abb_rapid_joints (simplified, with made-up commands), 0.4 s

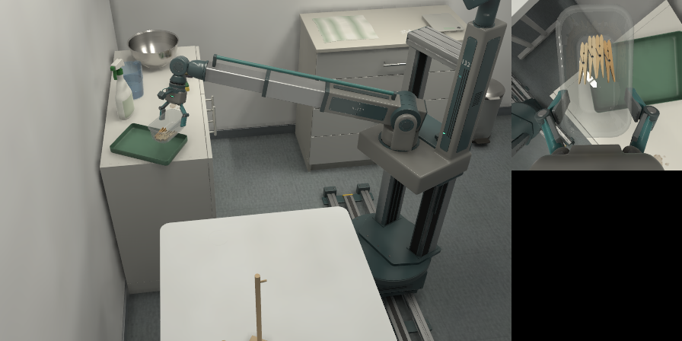R joints 39 99 210 210 21 -91 -67, 796 -509 140, 33 19 -92, 49 -87 0, 89. Torso joints 518. Base. Camera 1479 1208 1388, -41 -65 -64, -85 53 0
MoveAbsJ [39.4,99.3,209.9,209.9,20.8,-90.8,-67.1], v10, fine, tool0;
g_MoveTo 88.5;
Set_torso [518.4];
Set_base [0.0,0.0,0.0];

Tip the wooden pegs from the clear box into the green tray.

MoveAbsJ [39.4,99.4,209.5,209.5,20.9,-90.8,-67.1], v80, fine, tool0;
g_MoveTo 83.8;
Set_base [-21.2,-46.5,1.4];
